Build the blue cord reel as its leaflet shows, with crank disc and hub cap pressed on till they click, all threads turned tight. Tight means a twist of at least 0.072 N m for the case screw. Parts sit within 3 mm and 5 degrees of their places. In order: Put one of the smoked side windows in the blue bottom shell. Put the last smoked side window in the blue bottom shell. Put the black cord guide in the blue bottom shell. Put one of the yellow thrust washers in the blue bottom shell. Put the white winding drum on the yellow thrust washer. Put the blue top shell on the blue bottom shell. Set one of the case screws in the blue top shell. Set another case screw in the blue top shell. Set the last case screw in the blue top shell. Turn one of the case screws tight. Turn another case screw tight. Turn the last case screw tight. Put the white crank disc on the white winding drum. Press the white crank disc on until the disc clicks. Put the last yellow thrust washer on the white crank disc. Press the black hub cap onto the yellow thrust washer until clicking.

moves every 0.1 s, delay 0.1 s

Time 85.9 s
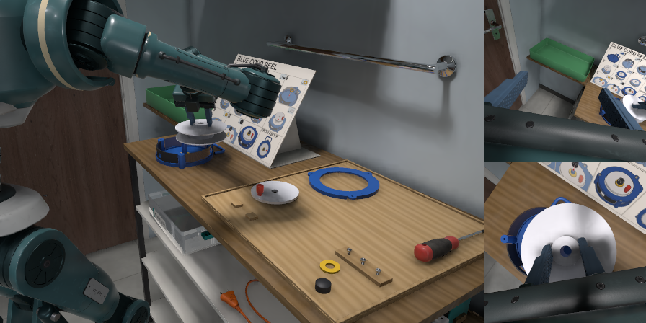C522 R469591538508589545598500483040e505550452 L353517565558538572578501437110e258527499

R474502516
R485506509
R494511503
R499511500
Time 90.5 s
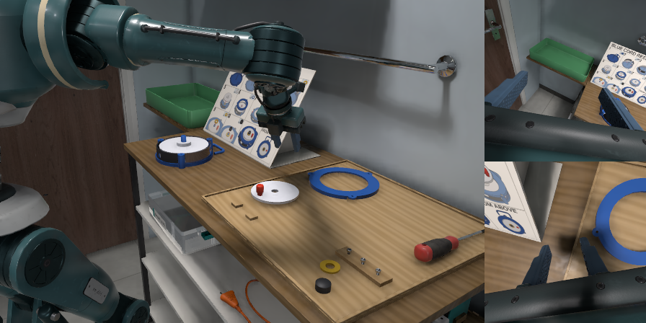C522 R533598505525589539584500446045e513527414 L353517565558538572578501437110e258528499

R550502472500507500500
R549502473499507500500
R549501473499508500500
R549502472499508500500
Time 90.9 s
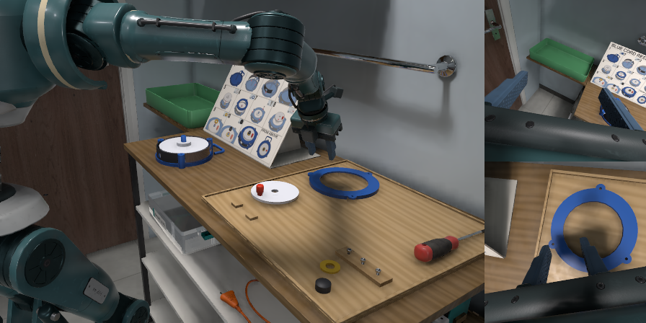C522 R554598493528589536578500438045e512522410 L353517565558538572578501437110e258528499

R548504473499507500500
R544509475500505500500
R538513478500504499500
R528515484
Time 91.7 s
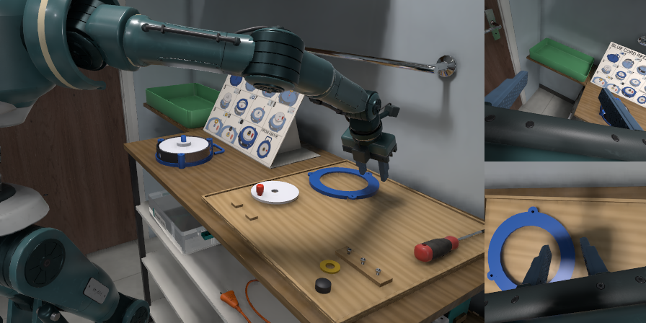C522 R580605479532589533572500430045e512528414 L353517565558538572578501437110e258528499

hold
hold
R500505500
R499510501500500500492
R499516501
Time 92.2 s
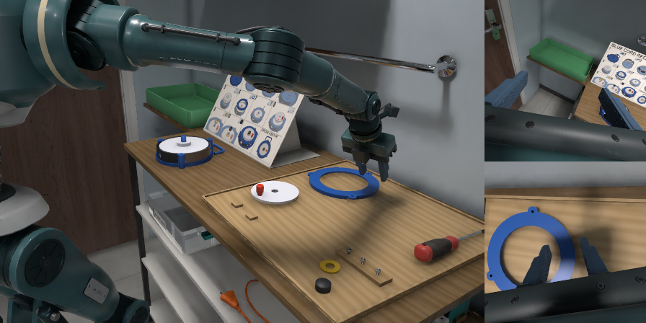C522 R580605479532589533572500430045e512528414 L353517565558538572578501437110e258528499

R499517500
R499516500
R500511500
R500506500
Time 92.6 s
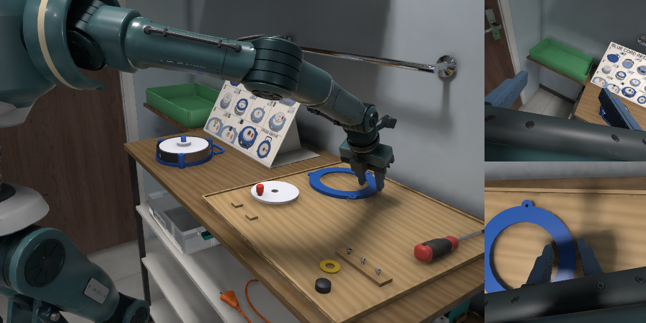C522 R580612479532589533572500430037e512532416 L353517565558538572578501437110e258528499

hold
hold
hold
R500500500499500500463
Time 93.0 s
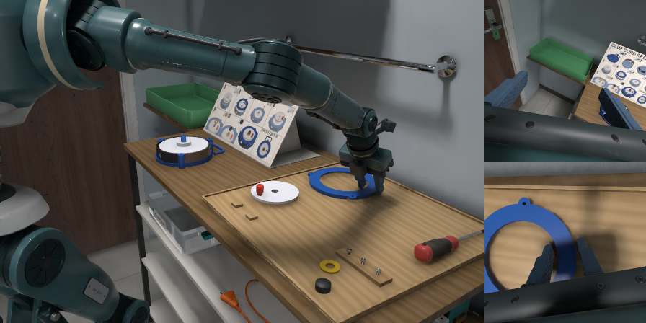C522 R580614479532589533572500430037e512533417 L353517565558538572578501437110e258528499

hold
hold
hold
hold
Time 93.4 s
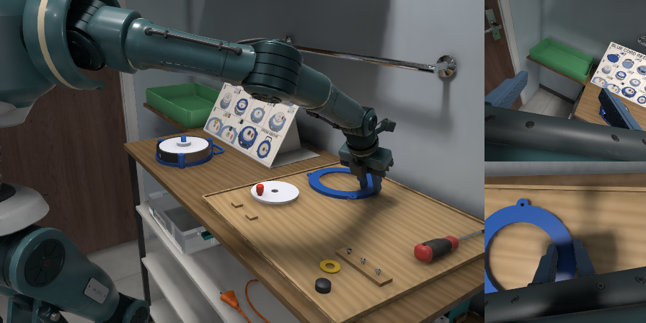C522 R580614479532589532572499430025e512533417 L353517565558538572578501437110e258528499

hold
R500497500
R500493500
R501486500
R501482500
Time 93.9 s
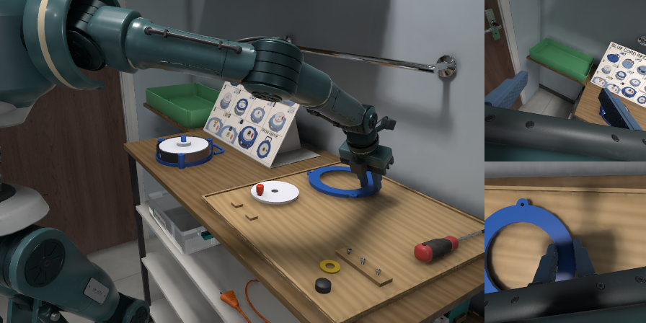C522 R580611479532589532572499430025e512531416 L353517565558538572578501437110e258528499

R500481500
R500484500501500501500
R500489501
R500495500
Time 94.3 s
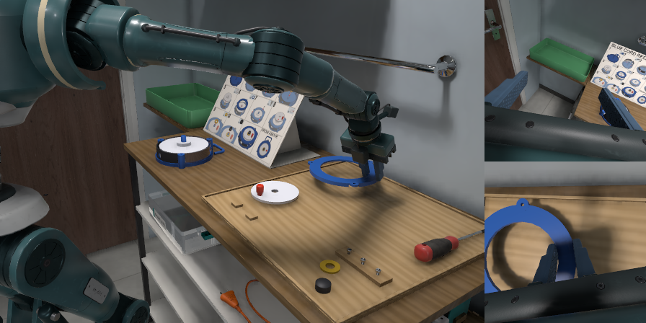C522 R580604479531589533572500430025e512528414 L353517565558538572578501437110e258528499

hold
hold
R500500500
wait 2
R497496502
R492492504
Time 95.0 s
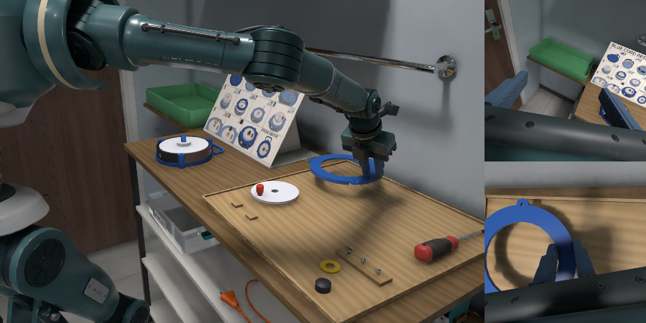C522 R579604480531589533572500430025e512527414 L353517565558538572578501437110e258528499

R485489504
R477489503
R467489502
R458489501
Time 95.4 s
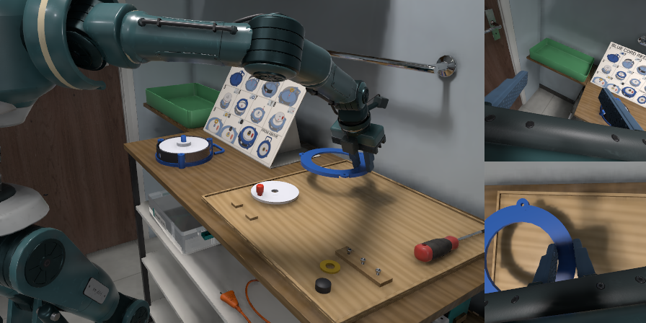C522 R570599481532589532572500430025e512521409 L353517565558538572578501437110e258528499

R451491502e494478482
R447494503501500501500
R446496504
R446498503500499501500
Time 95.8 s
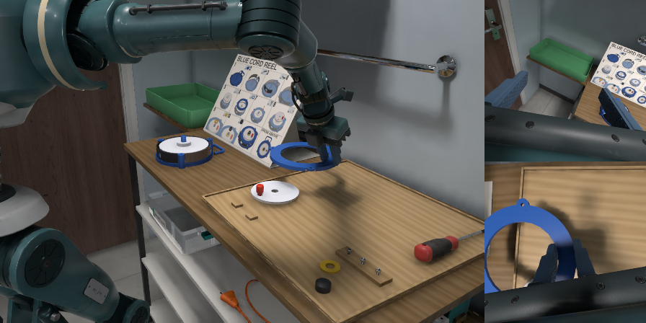C522 R551596481532589533571500430025e510514403 L353517565558538572578501437110e258528499

R445499503
R447499504
R454499509
R462499514501500501500
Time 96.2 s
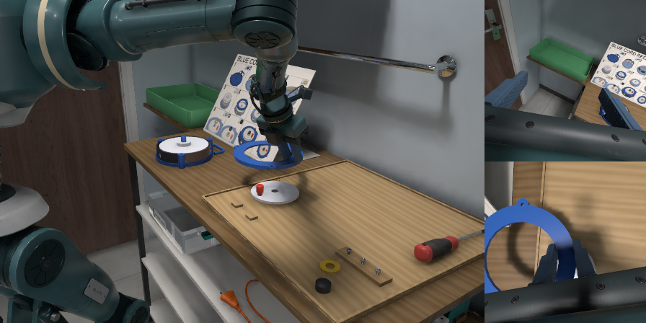C522 R529596482532589532572499430025e508510401 L353517565558538572578501437110e258528499

R468500517
R471500518
R473499519
R474499520
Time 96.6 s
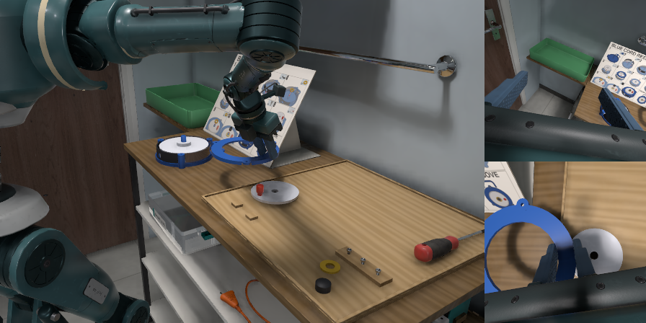C522 R516596489532589533572500430025e510515404 L353517565558538572578501437110e258528499

R474500520
R475500521
R474499521
R475499520
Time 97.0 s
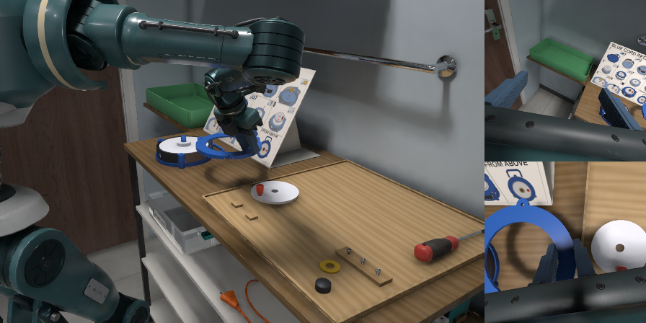C522 R505596498532589533572500431025e512525412 L353517565558538572578501437110e258528499

R476499521
R476500522
R477500522
R478500521
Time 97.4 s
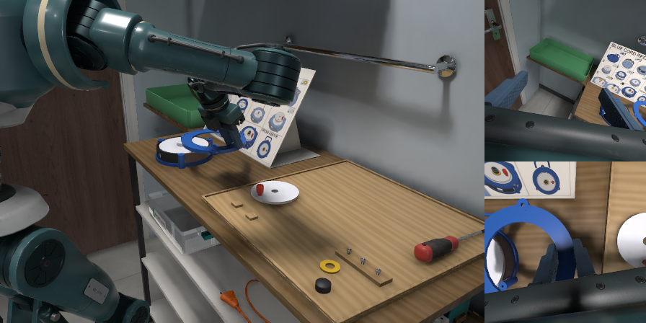C522 R493596507532589532572500431025e512539425 L353517565558538572578501437110e258528499

R478499522
R478499522e494517530
R481499524
R483500525501499500500
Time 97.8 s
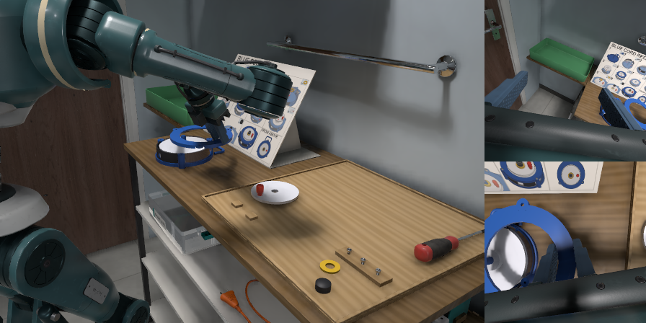C522 R485596517532589533572500431025e509546438 L353517565558538572578501437110e258528499

R483500524
R481499522
R481500521500500500500
R482501520
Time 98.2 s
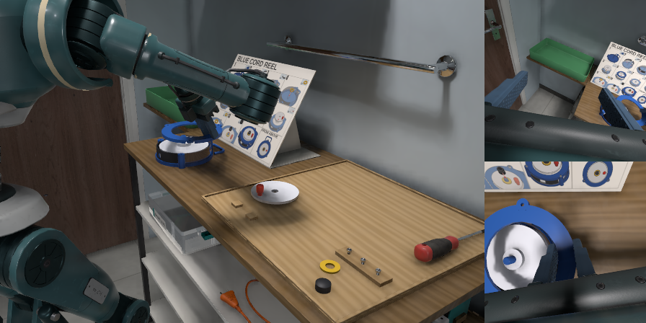C522 R478596525531589533573500431025e506551447 L353517565558538572578501437110e258528499

R485504516
R489507511
R493509507
R495510505
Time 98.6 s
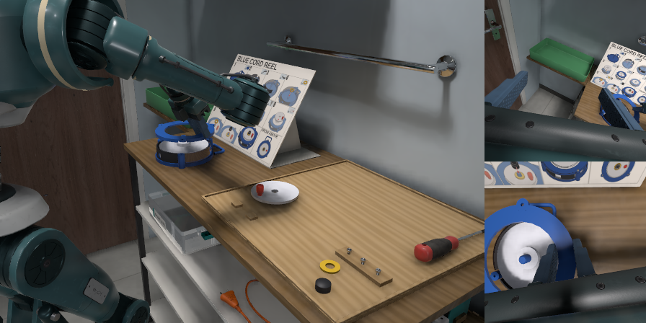C522 R473598532531589533572500431025e501555455 L353517565558538572578501437110e258528499

R497511503
R499511501
R499507500
hold
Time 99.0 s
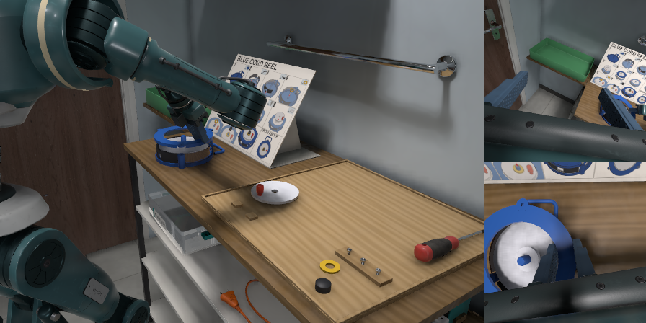C522 R472603533531589533572500431025e500557456 L353517565558538572578501437110e258528499

R500500500
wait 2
R500503499499500499500
R499506499498500499500
R499509500498500499500
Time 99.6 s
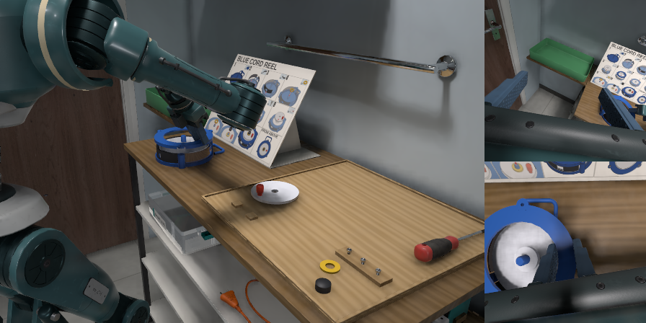C522 R472604533532589533573499431025e499557456 L353517565558538572578501437110e258528499

R500510500
R500509500
R500507500
R500504500
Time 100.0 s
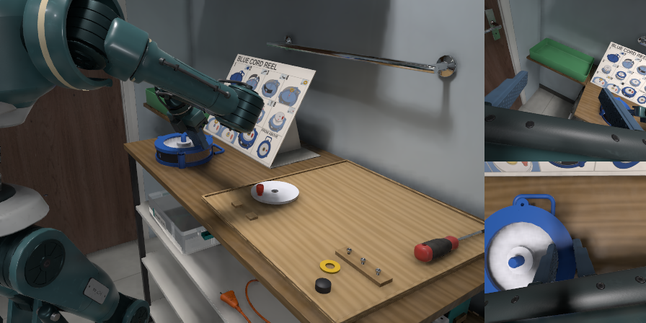C522 R471608532533589531572497431025e498559457 L353517565558538572578501437110e258528499

hold
hold
R500501500500500500515
hold
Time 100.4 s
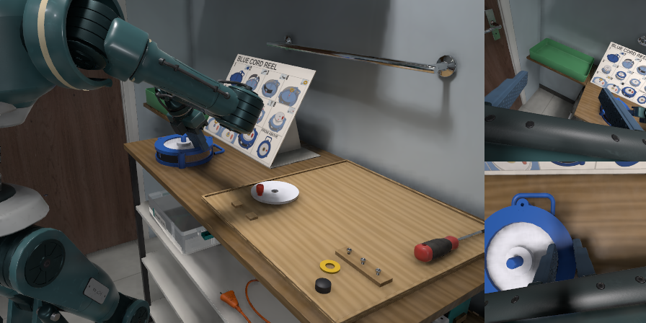C522 R471608533532589531572498431025e498559457 L353517565558538572578501437110e258528499

hold
R500500500
hold
hold
R500492500
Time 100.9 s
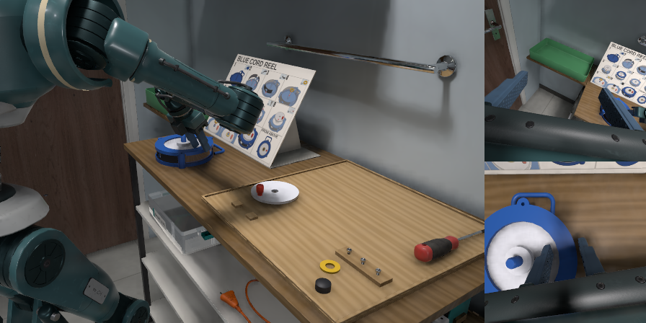C522 R471609532532589531572498431040e498559457 L353517565558538572578501437110e258528499

R501483499500499500481
R504478494499497501500
R509479487499493501500
R516485476498489502500
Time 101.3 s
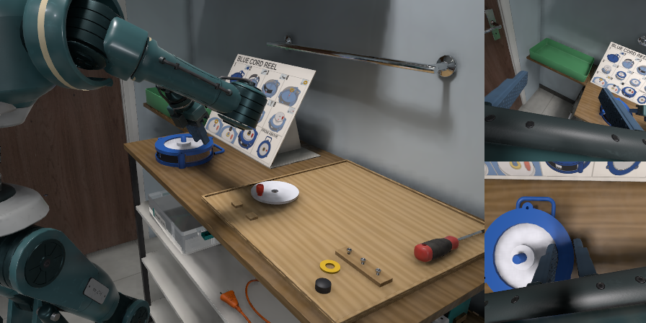C522 R472602531531590531575498434022e500557456 L353517565558538572578501437110e258528499

R520491468497485502500
R523497464496483502500
R524500462496482502500
R524501460496482502500
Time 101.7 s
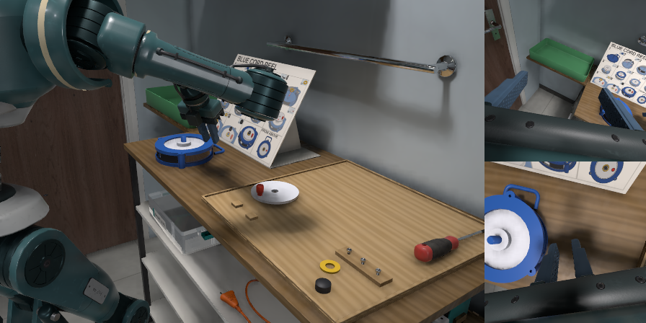C522 R482598515519592533589497455021e511544434 L353517565558538572578501437110e258528499

R524501461496483502500
R524501461496483502500
R525502460495482501500
R525502460495482501500
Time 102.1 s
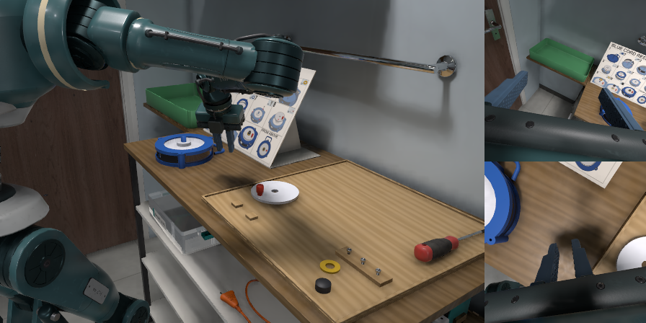C522 R491598501510594532597498476021e513532419 L353517565558538572578501437110e258528499

R525502460495482501500
R525501460495482500500
R526501460495481499500
R525502460495481499500e489474479
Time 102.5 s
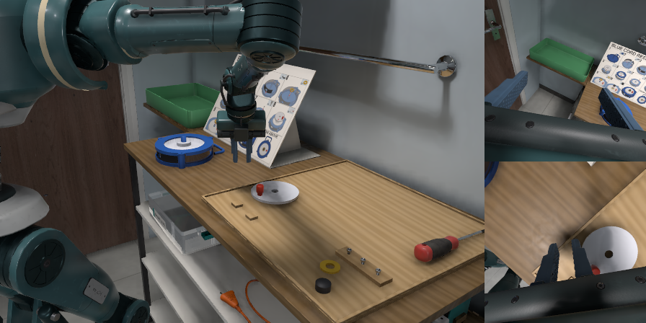C522 R503599482500597526600498506021e509512402 L353517565558538572578501437110e258528499

R526502459495482499500e488478480
R526501459495482499500
R526501458495481499500
R526501459495481498500
